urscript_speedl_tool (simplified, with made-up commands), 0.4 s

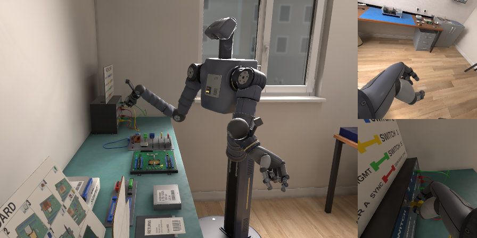R -401 401 1924, -72 69 -2, 5 8 100, 0, tips 12 37 124, 16 58 125, 7 45 63, -10 43 56, -22 42 50. L 305 407 767, -2 70 -72, -97 -19 -16, 17, tips 15 -24 124, 15 -69 125, 6 -43 74, -9 -40 65, -22 -39 59. Base. Camera 577, 0 25 97, 100 -1 0

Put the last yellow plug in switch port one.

right: speedl(in_tool([0.011, -0.006, 0.010, 0.00, 0.00, 0.00]), a=5)
right: rq_move(254)
right: set_thumb([0.000, 0.000, 0.000])
right: set_index([0.000, 0.000, 0.000])
right: set_middle([0.000, 0.000, 0.000])
right: set_ring([0.000, 0.000, 0.000])
right: set_little([0.000, 0.000, 0.000])
left: speedl(in_tool([0.000, 0.000, 0.000, 0.00, 0.00, 0.00]), a=5)
left: rq_move(210)
left: set_thumb([0.000, 0.000, 0.000])
left: set_index([0.000, 0.000, 0.000])
left: set_middle([0.000, 0.000, 0.000])
left: set_ring([0.000, 0.000, 0.000])
left: set_little([0.000, 0.000, 0.000])
set_base([0.000, 0.000, -0.002])
